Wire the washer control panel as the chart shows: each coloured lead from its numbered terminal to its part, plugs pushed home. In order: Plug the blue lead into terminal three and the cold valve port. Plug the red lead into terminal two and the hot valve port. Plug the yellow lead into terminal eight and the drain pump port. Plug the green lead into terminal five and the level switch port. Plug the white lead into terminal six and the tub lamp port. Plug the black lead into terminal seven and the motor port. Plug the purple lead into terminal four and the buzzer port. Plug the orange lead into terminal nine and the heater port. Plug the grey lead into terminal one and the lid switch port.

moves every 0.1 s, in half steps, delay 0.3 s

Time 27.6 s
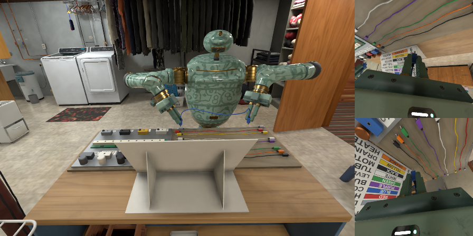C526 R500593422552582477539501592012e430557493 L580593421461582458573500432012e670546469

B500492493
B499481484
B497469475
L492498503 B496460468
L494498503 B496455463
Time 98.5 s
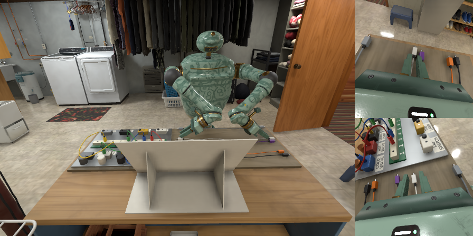C526 R499626449418557504505500600027e493549466 L619630443582558496495500400013e625559481

hold
L500502502
L500502502500500500487
hold
hold
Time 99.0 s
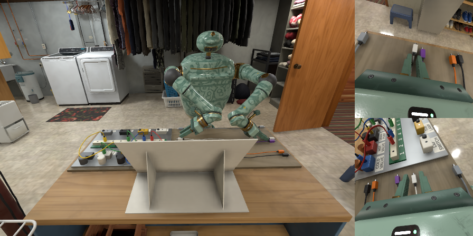C526 R499626449418557504505500600027e493549466 L618633443582557496495500400013e624562480

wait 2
L502500506
L502498512
L502498512
L500500512
hold
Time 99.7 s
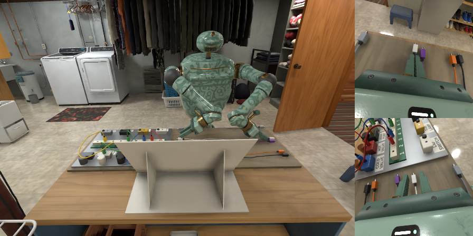C526 R499627449418557504505500600027e493549466 L619633443582557496495500400003e625561481

L500500504500500500519
hold
hold
hold
hold
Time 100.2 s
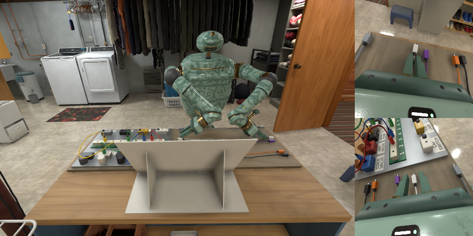C526 R499626449418557504505500600027e493549466 L619633445582557496495500400021e625561481

hold
R500502500500498500500
R498506498 L500498502500500500503
R498508498502498498500 L504498502
R498508496502498498500 L510496500
R498512498 L524496500
R500518502 L536498498
R502518502 L530502498
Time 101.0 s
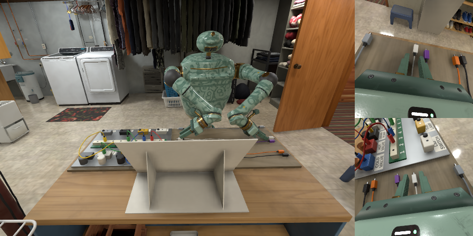C526 R499628448418558504504499600027e492551466 L619632445582557496495500400024e626560481

R500514500500498500494 L518504500500500502494
R498508502 L508502500
R500504502500500500500 L502502500
hold
Le504510500
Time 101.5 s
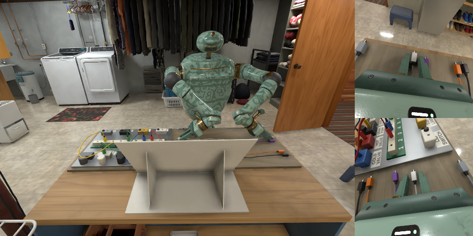C526 R499632448418558503503499600021e492554466 L626633445582558496495500400018e631561482

hold
R500502500500500500479 L500502500500500500482
hold
hold
hold
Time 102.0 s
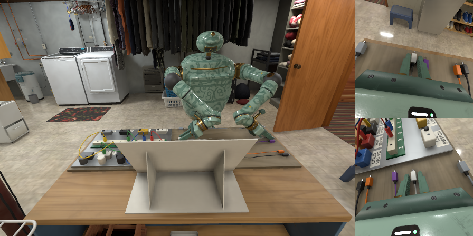C526 R499632448418557503503499600021e493554466 L626633445582558496495500400018e632562482

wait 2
R500490502 L500490502
R502474502498500498500 L496474502498500502500
R504454502496502490500 L486454504494494510500
R506442502494506478500 L476442510490488522500
R506444502488512464500e420452515 L464444516484480536500
